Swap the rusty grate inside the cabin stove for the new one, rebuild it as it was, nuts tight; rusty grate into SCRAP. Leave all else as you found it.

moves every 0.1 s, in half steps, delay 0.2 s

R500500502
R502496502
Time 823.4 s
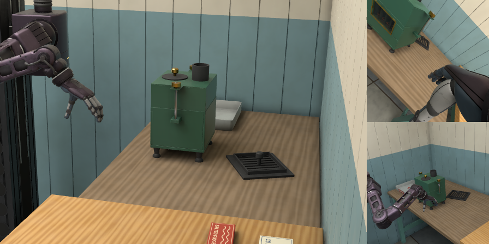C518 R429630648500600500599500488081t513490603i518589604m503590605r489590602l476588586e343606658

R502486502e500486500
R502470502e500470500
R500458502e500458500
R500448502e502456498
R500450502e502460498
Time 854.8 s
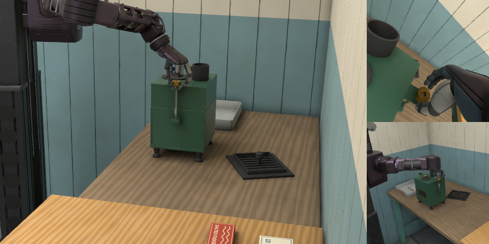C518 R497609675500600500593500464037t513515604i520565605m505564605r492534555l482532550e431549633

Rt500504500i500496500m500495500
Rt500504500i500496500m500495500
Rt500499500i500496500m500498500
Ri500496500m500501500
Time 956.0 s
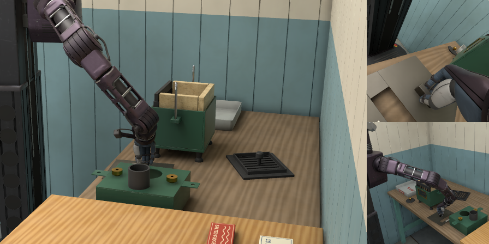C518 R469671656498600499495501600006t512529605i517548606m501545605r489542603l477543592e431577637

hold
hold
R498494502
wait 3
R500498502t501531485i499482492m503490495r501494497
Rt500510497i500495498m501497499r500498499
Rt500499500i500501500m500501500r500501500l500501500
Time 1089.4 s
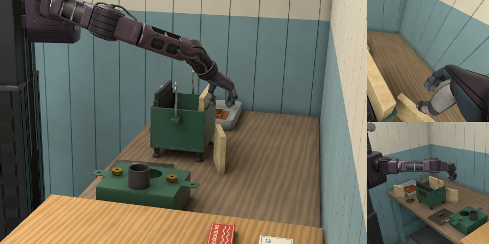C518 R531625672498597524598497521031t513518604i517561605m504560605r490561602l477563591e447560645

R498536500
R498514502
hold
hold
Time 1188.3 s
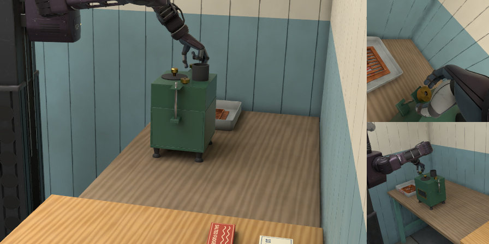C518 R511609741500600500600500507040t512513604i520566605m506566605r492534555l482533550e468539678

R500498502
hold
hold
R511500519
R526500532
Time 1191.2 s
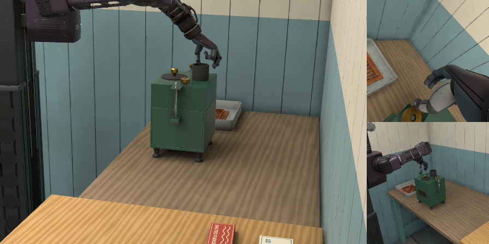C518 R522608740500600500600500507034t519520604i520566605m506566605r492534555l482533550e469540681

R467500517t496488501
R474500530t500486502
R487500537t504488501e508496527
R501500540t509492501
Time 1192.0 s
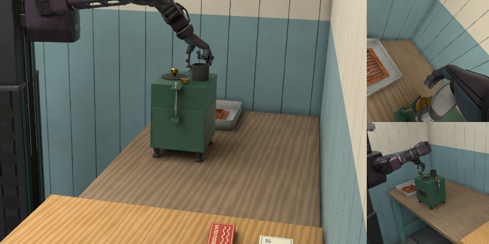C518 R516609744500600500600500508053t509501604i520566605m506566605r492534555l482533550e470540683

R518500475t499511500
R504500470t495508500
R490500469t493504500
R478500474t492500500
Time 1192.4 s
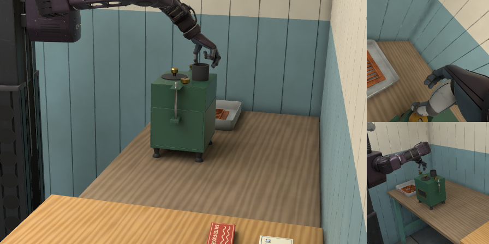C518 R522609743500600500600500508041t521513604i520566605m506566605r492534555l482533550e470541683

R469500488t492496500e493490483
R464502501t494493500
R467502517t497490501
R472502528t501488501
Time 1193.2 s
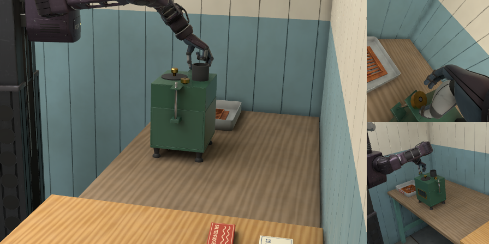C518 R514609740500600500600500508043t505511604i520566605m506566605r492534555l482533550e469539679

Rt501504500
Rt499505500
Rt499503500
R505500508
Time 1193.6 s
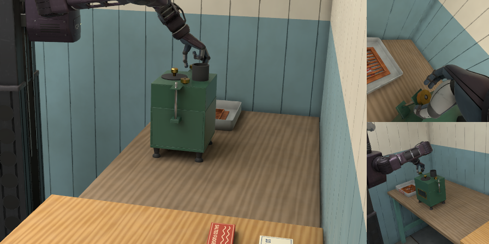C518 R512609742500600500600500508044t513510604i520566605m506566605r492534555l482533550e469539679

R519500517
R530500522
R535498519
R536500507t501508500
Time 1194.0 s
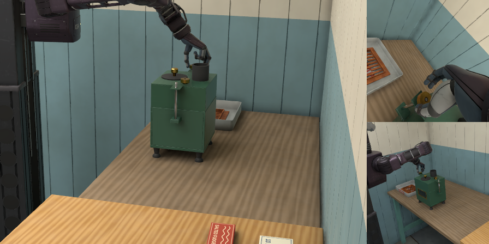C518 R513609742500600500600500508042t512512604i520566605m506566605r492534555l482533550e469540681

R531500492t498510500
R524500480t497510500
R512500469t495508499e495496484
R499502466t494504499e492492475
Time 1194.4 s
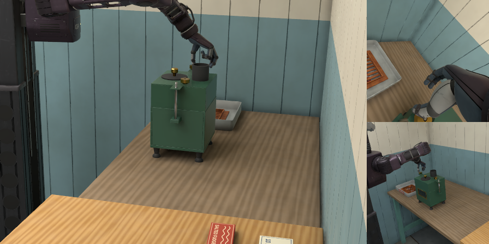C518 R520609745500600500600500508043t517510605i520566605m506566605r492534555l482533550e470541684

R484500471t495500500
R473498484t498497500
R468500498t499495501
R469500510t501493501
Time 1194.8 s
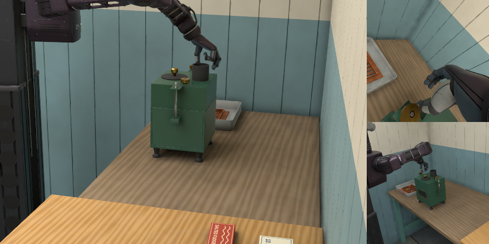C518 R521609739500600500600500508034t511519604i520566605m506566605r492534555l482533550e469540680

R472500524t503492501
R474500528t505491501
R474500526t509493501
R481498519t511498501
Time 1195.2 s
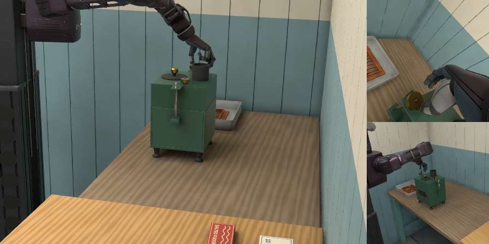C518 R516609738500600500600500507037t505516604i520566605m506566605r492534555l482533550e468539678

R489498507t506501500
Rt500503500
Rt498503500
hold
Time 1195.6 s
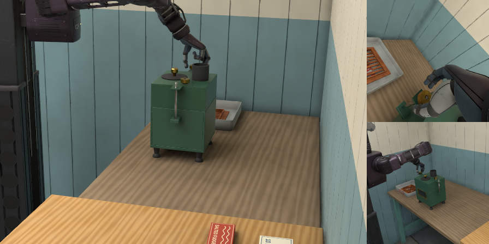C518 R512609742500600500600500508044t515510605i520566605m506566605r492534555l482533550e469540680

R500498506
R513498513
R527500520
R533500521
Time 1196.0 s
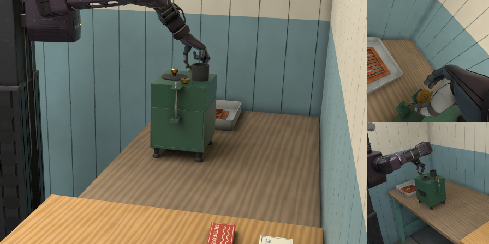C518 R512609742500600500600500508041t513512605i520566605m506566605r492534555l482533550e469539679

R533500515t500507499e506502523
R532500500t499510499e503498512
R529500486t497510499
R518500473t496508499
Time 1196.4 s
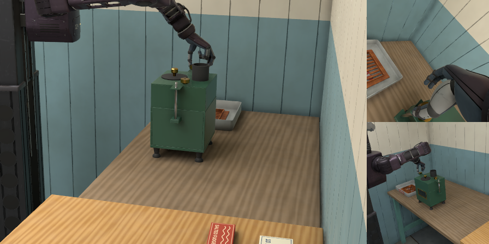C518 R517609745500600500600500508048t514506605i520566605m506566605r492534555l482533550e470540684

R507500464t494506499
R491500467t494502500
R478500476t496499500
R471500492t499496501
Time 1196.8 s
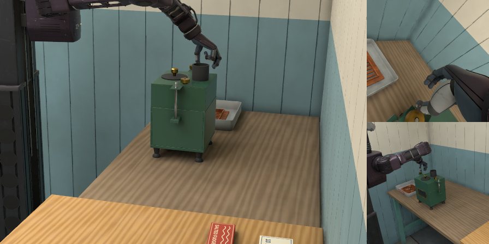C518 R522609741500600500600500507035t514518604i520566605m506566605r492534555l482533550e470540682

R468500504t501494501
R471500518t502492501
R478500528t505491501
R489500537t507492501
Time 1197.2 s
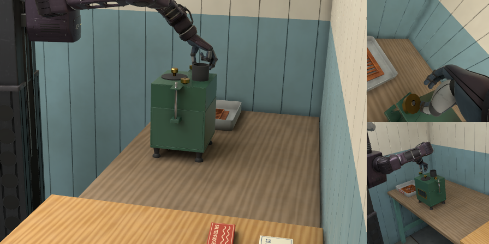C518 R517609738500600500600500508034t508519603i520566605m506566605r492534555l482533550e468540678

R503498540t511496501
R517498533t513502501e508496531
R529500518t510508501
R532500500t505509500
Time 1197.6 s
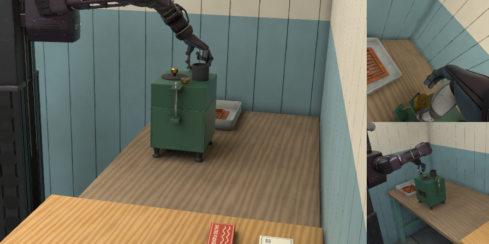C518 R515609743500600500600500508050t508503604i520566605m506566605r492534555l482533550e470540681

R527500486t501508500
R524498474t498506500
R519500465t496504500
R497500462t495501500
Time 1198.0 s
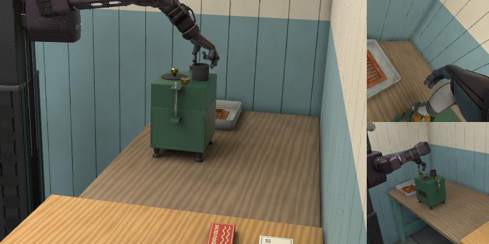C518 R520609745500600500600500508042t519511605i520566605m506566605r492534555l482533550e470540684

R472498468t496499500
R455496482t497498500
R450498502t498498500
R456500525t499498500e501492508
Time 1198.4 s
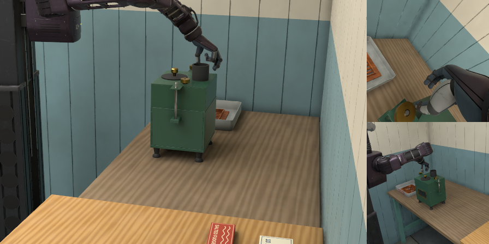C518 R521609736500600500600500508038t515515605i520566605m506566605r492534555l482533550e468541678

R467500538t499501500
R478500530t501509499i500496500m499496499
R487500515t502519496i499491499m499491498r500500498l500500498
R492500503t503528492i499487497m499487496
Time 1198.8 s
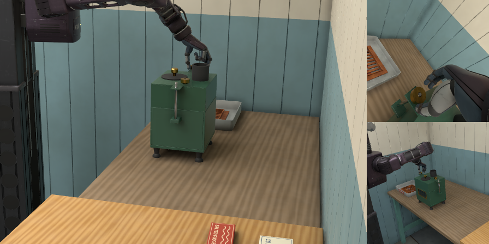C518 R513609739500600500600500508041t512513605i520566605m506566605r492534555l482533550e468539678

R496500502t501497500i500502500m500502501r500500501l500500501
R500500502t501493501l500500501
R500500504500498500500t501491501i501506501m501507502l500500501
R500500502500490500500t501495501i500502501m500503501
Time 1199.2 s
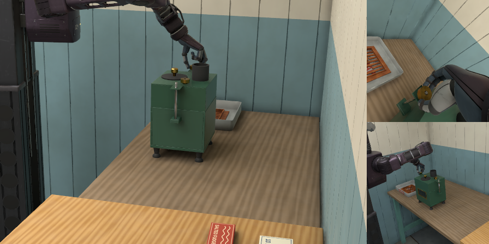C518 R510610741500600500600500508024t512522603i519558604m505558603r492534553l482533548e468540678

R498498502500478500500t500499500m500501500
R498498500500450500500t500501500m500499500
R498498500500422500500t500502500e485490465
R498500500500412500500
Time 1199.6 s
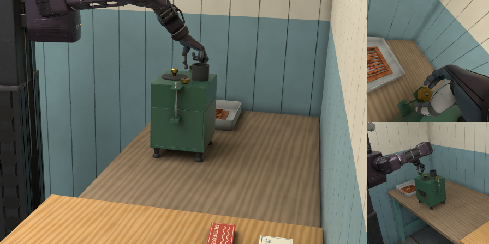C518 R511610741500600500599500515039t513513605i520564606m505565606r492534555l482532550e468540677

R498500502500416500500
R498498502500424500500
R500496504500430498500e499522488
R502498504500434498500e500564478
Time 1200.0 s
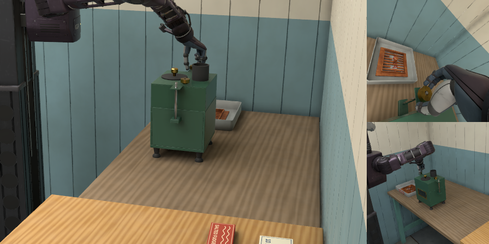C518 R510610741499600500577501564036t513515605i520564606m505564606r492534555l482532550e465537671

R498502500500428500500
R498500500500418500500
R496498502500408500500t500511500i500493500m500489500
R496500506500402500500
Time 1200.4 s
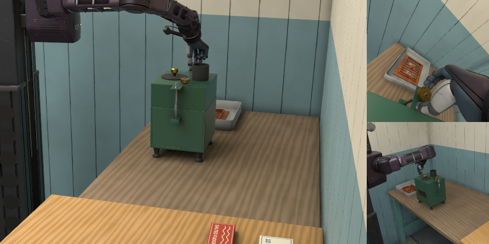C518 R511610741500600500538500593036t513515605i520564606m505564606r492534555l482532550e465546669

R496500506500412500500t500505500i500493500m500494500
R496500504500438498500t499505499i500496499m500497499
R496500502500464498500t500517495i499492498m500493497r500500498l500501499
Rt501528490i499488496m499488495l501500498
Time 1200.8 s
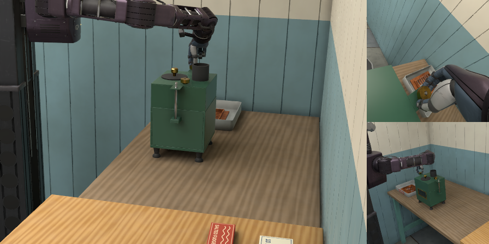C518 R511609741499600500476500597025t514520606i520558606m505557606r492534555l482532550e469557677

Rt501524492i499490497m500490496r500500497l501500498
Rt502525491i499488496m500489495l501500498
Rt502523492i498489497r500500498l500500498
R498498502498502500500t503528489i498487496m499487494r500500498l500500498
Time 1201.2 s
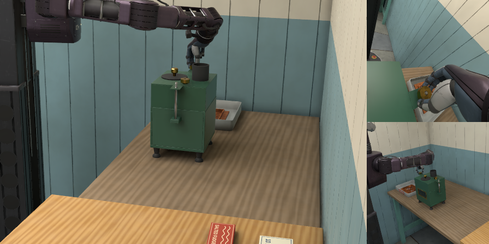C518 R511610741500600501461499592023t513521605i520557606m505556606r492534554l482533548e470559681

R498498502498518500500t503531487i498486495m499486494r500500498l500500498
R498498502500538500500t503528489i498487496m499487495r500500498e489486465
R498498502500562500500t503522492i499490497m500490496r500500498l500501498
R498498502500578500500r500500498
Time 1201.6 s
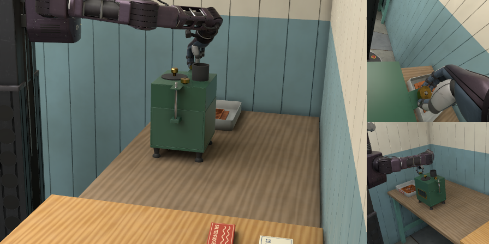C518 R511610741500600500465500594022t512522605i520557605m505556605r492534551l482533545e470558680

R498498502500586498500
R498498502500588498500t503525491i498488496m500489495r499501499l500501499e485440467
R498498504500582500500t504528490i498487496m500487495
R498498504502576502500t504530488i498486496m499486494r500501499
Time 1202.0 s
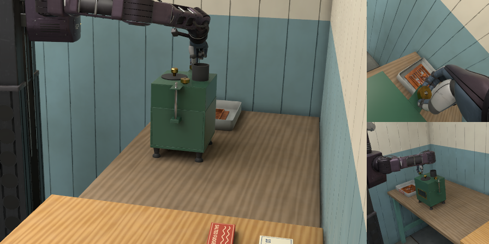C518 R511610741500600500506500600023t512521604i520557605m505556605r492534549l482534544e466553670

R496498504502578502500r500501499e498472502
R496498504500582500500r500501499
R498498504500588500500
R500498504500590498500
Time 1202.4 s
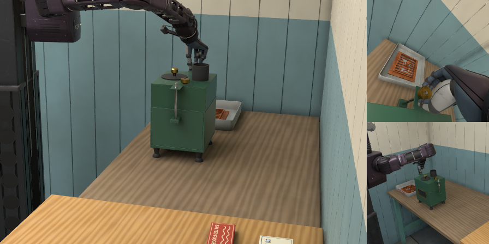C518 R511610741500600500563500577022t512522604i520557605m505556605r492535548l482535543e465541669

R500496504500582498500t505529488i497485495r500501500
R500496502500570500500
R500496502500548500500
R500496504500524500500
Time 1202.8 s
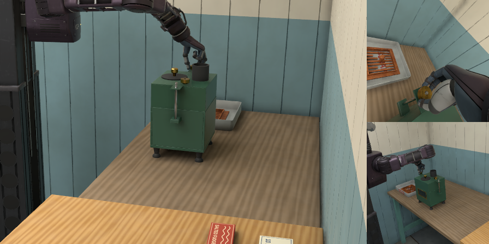C518 R510610741500600500594500535022t512522604i521557605m504556605r492535547l482535543e467544673

hold
hold
Rt504523492i499489497m500489496
R500498502498498500500t501508498i500496499m500496499
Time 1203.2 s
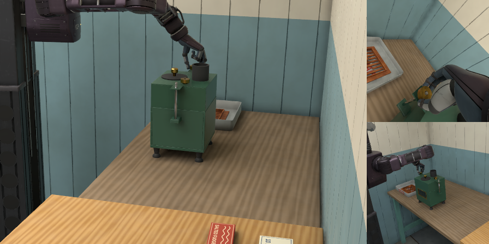C518 R511610741500600501600499508022t512522604i519557605m504556605r492536547l482535543e468545676

R500498502498490500500t500499500i500501500m500501500
R498498502498478500500t500497500i500503500m500503500
R498498502500450500500t500496500i500505500m500505500e488490473
R498500502500422502500t500494500i500507500m501508500r500498502l500500502
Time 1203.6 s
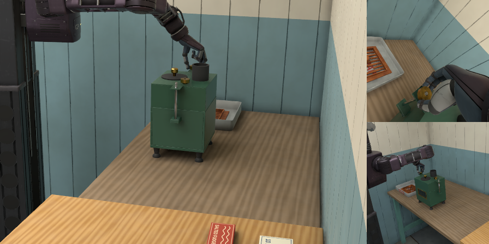C518 R511610741501600500599499512026t512519605i519558606m504557606r492536547l482535543e468545676

R498500500500408502500t500496500i500504500m501505500r500499502l500499503
R498498500500406502500r500498506l500498505e489478483
R500498502500414500500t501500500l500499503
R502496504502424498500r500500503l500500503
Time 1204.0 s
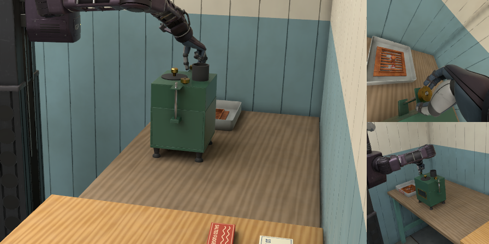C518 R510610741499600500579501561037t512514605i519564606m505564606r492535549l482534545e466543670

R500500504500424498500r500500502e503564492
R498500500500414500500r500500502
R496500500500404500500t500509500i500491500m500491500l501499502
R496498504502400500500t500505499i500497499m500497499l501499501
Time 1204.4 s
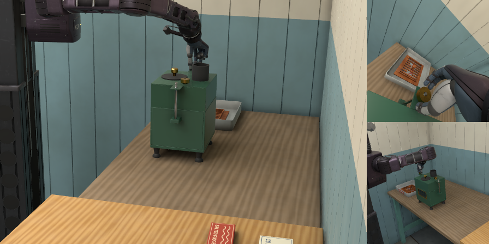C518 R511610741500600499535501594037t513514605i519564606m505564606r492534554l482533549e465547668

R496498506502410500500t500501500i500498500m500498500
R498498504500434498500t500499500i500499500m500494500
R498500502500460498500t500499500i500501500m500495500
R498500500498482500500m500494500
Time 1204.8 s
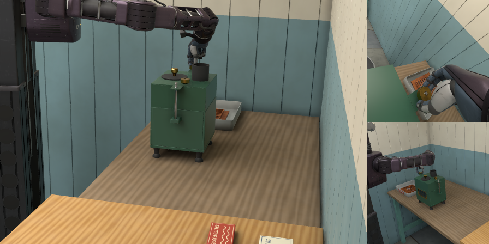C518 R511609741499600501473499596029t513518604i520560605m505560605r492534555l482533550e469558676

R498500500498494500500t500508498i500496499m500497498
Rt501515497i500492499m500494497r500500497l500500498
Rt501515497i499492499m500493497
Rt501516496i499493499m500491497l501500498
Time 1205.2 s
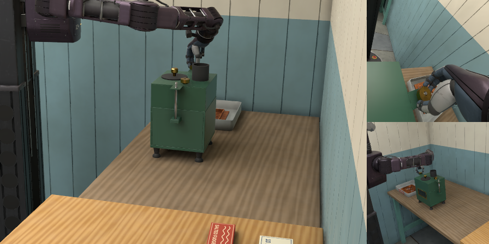C518 R511610741500600500461500592025t513519604i520558605m505556605r492534555l482532550e470559681

R496498502500514500500t501519494i499491497m500489495r500500498l501501498
R498498502500536500500m500490496r500500498e489492465
R498498502500558500500r500500498l500500498
R498498502500574498500i499492498r500500498l500500498
